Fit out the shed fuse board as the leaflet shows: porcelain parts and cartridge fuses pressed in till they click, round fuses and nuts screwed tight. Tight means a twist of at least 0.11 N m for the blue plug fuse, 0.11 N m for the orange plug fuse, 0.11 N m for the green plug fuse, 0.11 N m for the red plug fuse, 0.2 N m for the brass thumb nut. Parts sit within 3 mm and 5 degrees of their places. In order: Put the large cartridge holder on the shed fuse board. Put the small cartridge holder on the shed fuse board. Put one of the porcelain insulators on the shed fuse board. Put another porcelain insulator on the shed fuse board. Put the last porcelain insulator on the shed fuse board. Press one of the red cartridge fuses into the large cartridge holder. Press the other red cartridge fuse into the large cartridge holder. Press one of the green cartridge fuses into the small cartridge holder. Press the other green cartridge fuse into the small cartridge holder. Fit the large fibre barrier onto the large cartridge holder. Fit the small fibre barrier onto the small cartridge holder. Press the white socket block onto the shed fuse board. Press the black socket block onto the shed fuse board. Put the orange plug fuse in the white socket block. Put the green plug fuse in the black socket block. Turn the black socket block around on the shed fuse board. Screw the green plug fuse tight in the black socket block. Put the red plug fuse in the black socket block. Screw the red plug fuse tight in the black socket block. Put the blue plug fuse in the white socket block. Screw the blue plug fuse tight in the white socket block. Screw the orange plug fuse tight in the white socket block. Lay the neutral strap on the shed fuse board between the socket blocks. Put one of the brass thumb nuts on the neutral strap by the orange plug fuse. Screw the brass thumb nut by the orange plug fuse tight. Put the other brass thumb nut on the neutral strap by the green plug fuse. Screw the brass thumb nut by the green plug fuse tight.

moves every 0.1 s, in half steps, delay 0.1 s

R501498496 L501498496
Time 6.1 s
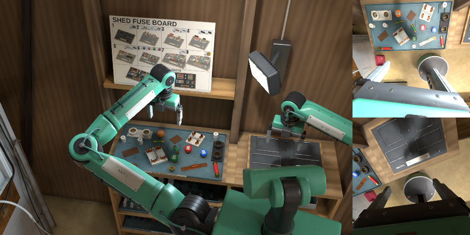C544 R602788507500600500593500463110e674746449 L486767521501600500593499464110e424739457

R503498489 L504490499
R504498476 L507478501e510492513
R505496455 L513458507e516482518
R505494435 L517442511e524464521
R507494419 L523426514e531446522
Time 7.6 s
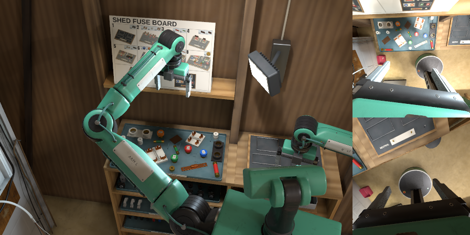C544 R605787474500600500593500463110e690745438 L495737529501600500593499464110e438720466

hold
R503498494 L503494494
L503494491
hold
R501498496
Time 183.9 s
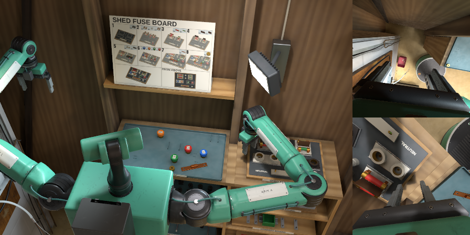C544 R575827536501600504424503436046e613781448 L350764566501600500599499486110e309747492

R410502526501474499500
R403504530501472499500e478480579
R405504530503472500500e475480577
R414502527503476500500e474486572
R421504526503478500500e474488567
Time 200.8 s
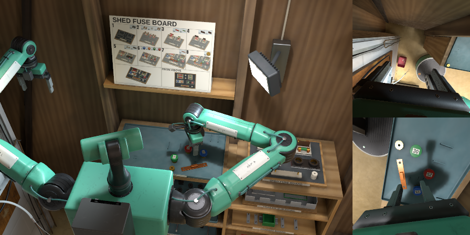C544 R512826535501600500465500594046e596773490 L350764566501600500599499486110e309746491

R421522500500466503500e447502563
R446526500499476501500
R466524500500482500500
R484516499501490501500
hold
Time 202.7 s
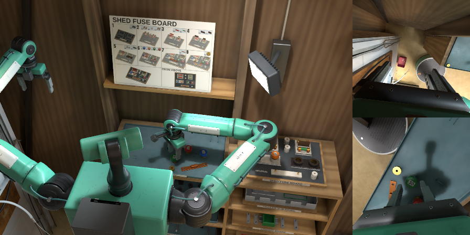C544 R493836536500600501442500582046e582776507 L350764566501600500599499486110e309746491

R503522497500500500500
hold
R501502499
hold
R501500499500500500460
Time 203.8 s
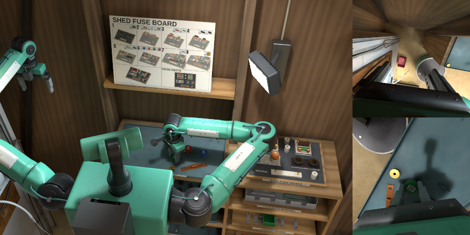C544 R493841536501600500442500581033e582779508 L350764566501600500599499486110e309746491

R506460497500488500500
R517436497500478500500
R535424496500468500500
R568428494500460500500
R598444492500454500500
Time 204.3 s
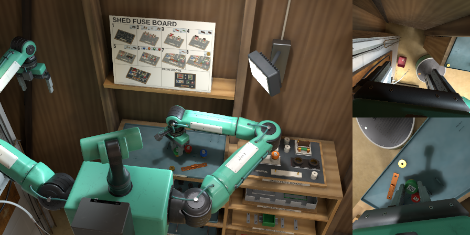C544 R498827535501600501427500569033e585774504 L350764566501600500599499486110e309746491

R619466491500452500500e572502408
R626484489500452500500
R626496489499454499500
R624500491499454499500
R623500492500454500500
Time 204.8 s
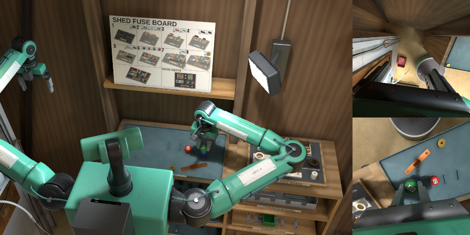C544 R529821533500600501405500532033e603775481 L350764566501600500599499486110e309746491

R619498491500456500500
R606498492501460499500
R592498492500464497500e518506439
R582498494500468497500
R576498494500470500500
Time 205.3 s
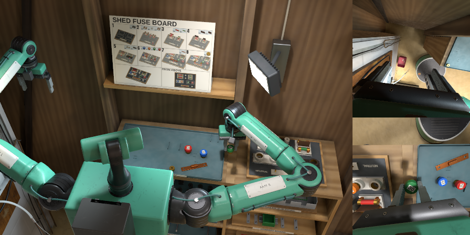C544 R557821532500600501400500496033e611781458 L350764566501600500599499486110e309746491

R575500492500472500500
R578500492500472500500
R589498492501468499500
R603498492501462499500
R616498491499456499500
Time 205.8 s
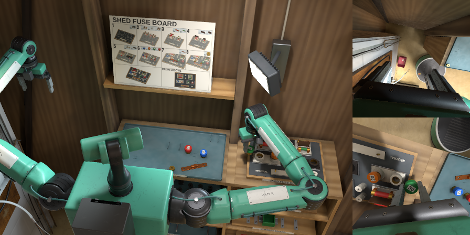C544 R579821531500600501405500469033e614783446 L350764566501600500599499486110e309746491

R622498491499454499500
R624498491500452500500
R624500491501452499500
R619502491501454499500
R612506492500456497500
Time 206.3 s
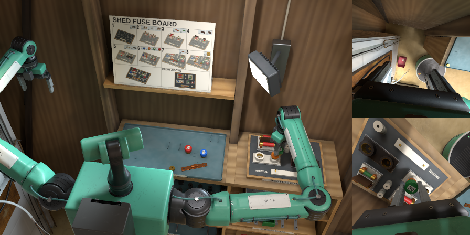C544 R611822529499600501426500433033e615785437 L350764566501600500599499486110e309746491

R595514492500462497500
R575520495501468499500
R548524497500476500500
R525526497500484500500
R507516499501490499500
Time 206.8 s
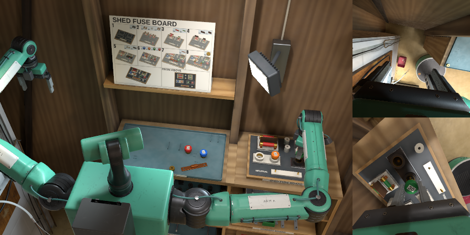C544 R631827528499600501448500414033e615786436 L350764566501600500599500486110e309746491

R501504499
hold
hold
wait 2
R496498499
R496496499
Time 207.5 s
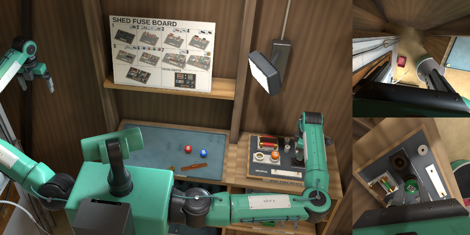C544 R632828528499600501451501413033e615787436 L350764566501600500599500486110e309746491

hold
hold
hold
R499506499
R497514500499500501500
R499516499
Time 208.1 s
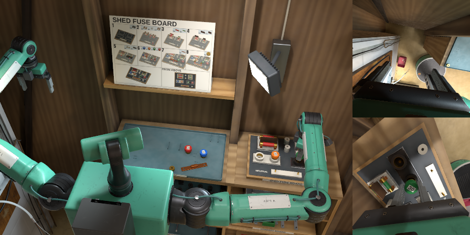C544 R631829528499600501451501413033e615787436 L350764566501600500599500486110e309746491

R499512499
R499508499
R499506499
hold
hold
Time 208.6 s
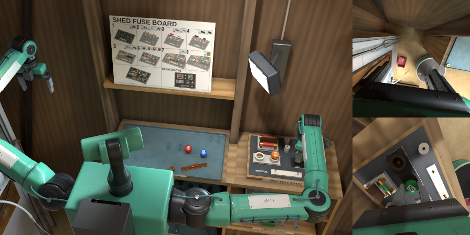C544 R631833528499600501451500413033e615787436 L350764566501600500599500486110e309746491

hold
R499490496
R500480497
R506474497e499490504
R516474496
R534482491
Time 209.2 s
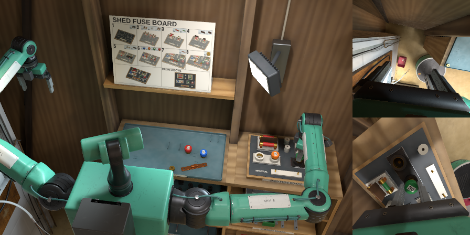C544 R632830528499600501451500413033e615786436 L350764566501600500599500486110e309746491

R549492490
R558498490
R555500490
R541502490
R524502493
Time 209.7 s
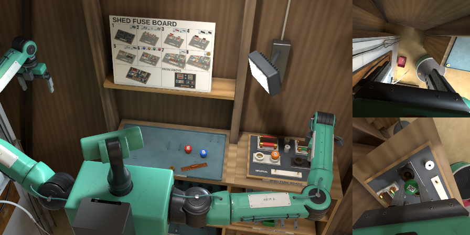C544 R644828526498600501451500413033e615786438 L350764566501600500599500486110e308746491

R510500496
hold
hold
R499504501
R499510501500500497500
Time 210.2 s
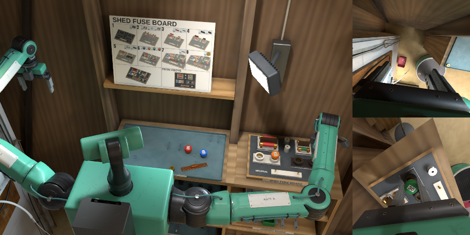C544 R648829525499600501451500413033e615786438 L350764566501600500599500486110e308746491

R499512501
R499510499
R499508499
R499506499
R499502499
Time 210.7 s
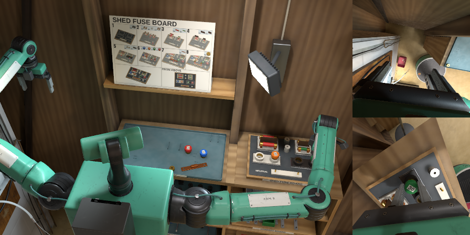C544 R648832525500600501451500413033e615786438 L350764566501600500599500486110e308746491

hold
hold
R499502499500548500500
R499504499500596500500
R499504499500616500500
R499504499501618499500
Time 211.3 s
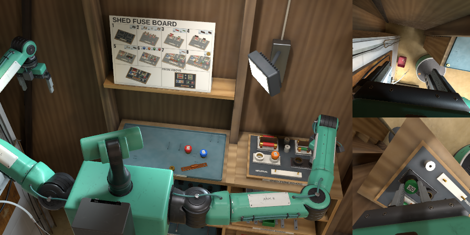C544 R648832525500600500419500441033e615786438 L350764566501600500599499486110e308746491

R499504499501620499500
R500504500500620500500
R500502500501620499500
R500502500501618499500
R500502500501620499500
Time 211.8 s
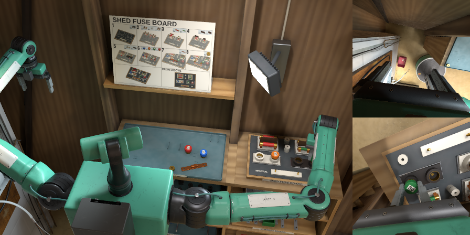C544 R648832525499600501410499543033e615787438 L350764566501600500599499486110e308746491

R500502500501620499500e500494503 Le501498501
R500502500500620500500
R500502500500620500500
R500502500499618499500
R501502499499618499500
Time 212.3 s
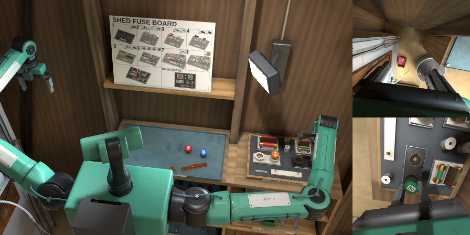C544 R648832525499600501494499600033e615786438 L350764566501600500599499486110e308745491

R501502499500620500500
R500502497499620499500
R500502497499618499500
R500502497500618500500
R499502499500620500500
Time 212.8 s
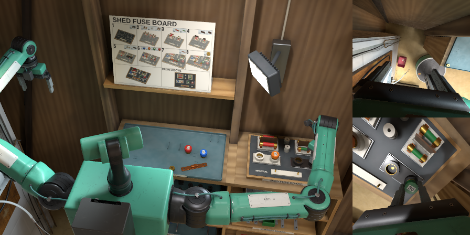C544 R648832526499600501584500554033e615787438 L350764566501600500599500486110e308745491

R499502499500612500500e499494504 Le501500501
R499502499500572500500
R500502497500530500500
hold
hold
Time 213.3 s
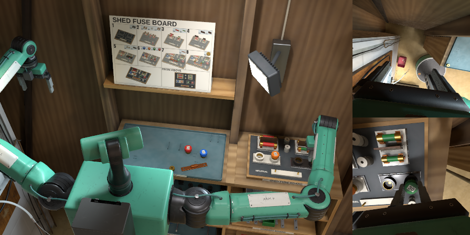C544 R648832526500600501600500493033e615786438 L350764566501600500599499486110e308746491

R499500499
R499498499500500500510
R499496499500500500508
hold
hold
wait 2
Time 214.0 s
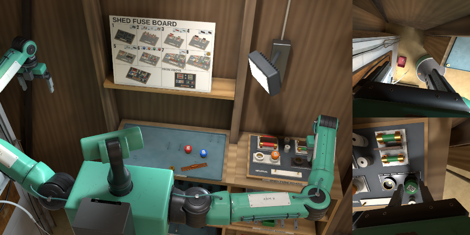C544 R648832526500600501600501493041e615786438 L350764566501600500599500486110e308746491

R499496499
R499480499
R499464499500498500500
R493466499500482500500
R486478500500466500500
R479488502500452500500
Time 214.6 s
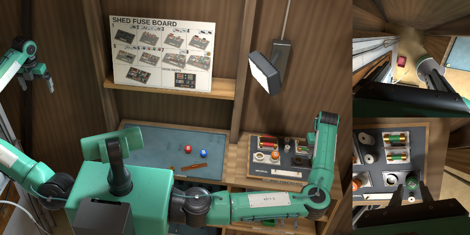C544 R647827526499600501600501502041e615786439 L350764566501600500599500486110e308746491

R475492503500446500503
R472494503500444500500
R472496503500444500500
R469498503500444500500
R469500503500442500504
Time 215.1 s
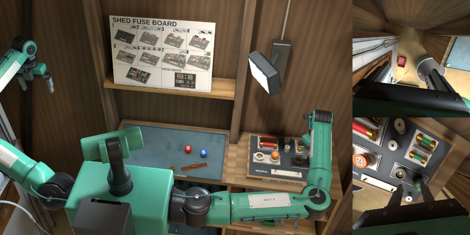C544 R640826527500600501588500548044e615786438 L350764566501600500599500486110e308746491

R469506503500444500500
R472510503500448500500
R477514503500456500500
R483514500501464501505
R489514500501472501500
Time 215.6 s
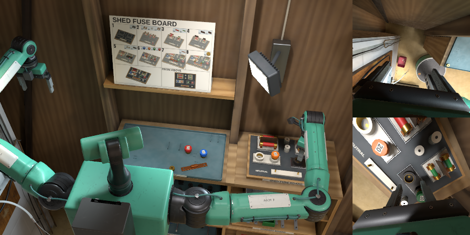C544 R633828528500600501557500582053e615786437 L350764566501600500599500486110e308746491

R493510499500480500500
R496504499500490500500
hold
R499498499
hold
R499500499
R496508499500498500500
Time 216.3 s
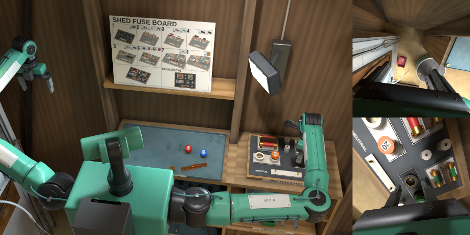C544 R632831528499600501546499589053e615787436 L350764566501600500599500486110e308746491

R493518499500494500500
R493526499500492500500
R497530497500494500500
R499528499
R499522499
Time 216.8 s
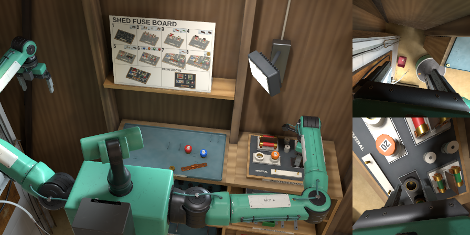C544 R631836528499600501542500591053e615787436 L350764566501600500599499486110e308746491

R499510499
hold
hold
R499498499500500500460
R499498499500500500460
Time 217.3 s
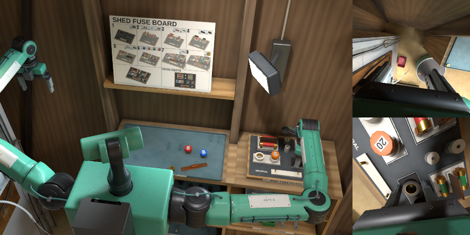C544 R631839528499600501542500591053e615788436 L350764566501600500599500486110e308746491

R499498499501498499460
R499498499501498499490
R499498499500500500490
R499498499500500500490
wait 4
R499490499
R499484499
R499478499
R499472499
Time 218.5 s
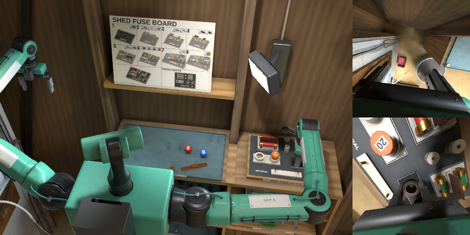C544 R631839528499600501542500591040e615788436 L351764566500600500599500486110e308746491

R499468499
R499480499
R500492500
hold
hold
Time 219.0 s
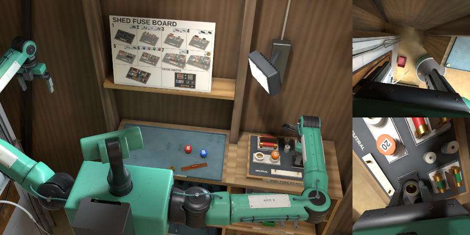C544 R631835528499600501542500591040e615787436 L350764566501600500599499486110e308746491

hold
R497496497500500497500
hold
R500492497501496499500
R501486496500490500500
